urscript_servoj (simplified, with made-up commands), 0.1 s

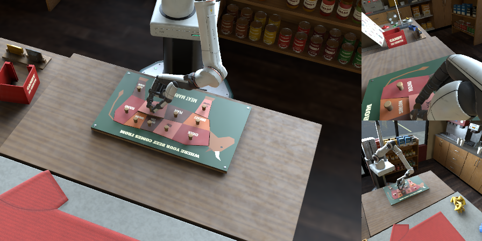R joints -24 43 103 153 -88 53, 602 -20 52, 52 -49 -70, -68 -73 0, 3, tips 22 47 177, 23 80 178, 9 64 89, -15 61 79, -31 60 72. Torso joints 517. Base. Camera 1810 266 1487, -62 -9 -78, -15 99 1
servoj([-0.4110, 0.7486, 1.8006, 2.6687, -1.5292, 0.9242])
rq_move(249)
set_thumb([0.022, 0.047, 0.177])
set_index([0.023, 0.080, 0.178])
set_middle([0.009, 0.064, 0.089])
set_ring([-0.015, 0.061, 0.079])
set_little([-0.031, 0.060, 0.072])
set_torso([0.517])
set_base([0.000, 0.000, 0.0000])

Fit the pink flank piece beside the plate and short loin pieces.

servoj([-0.4099, 0.7547, 1.8009, 2.6644, -1.5222, 0.9262])
rq_move(254)
set_thumb([0.024, 0.062, 0.173])
set_index([0.025, 0.065, 0.173])
set_middle([0.009, 0.063, 0.089])
set_ring([-0.014, 0.061, 0.079])
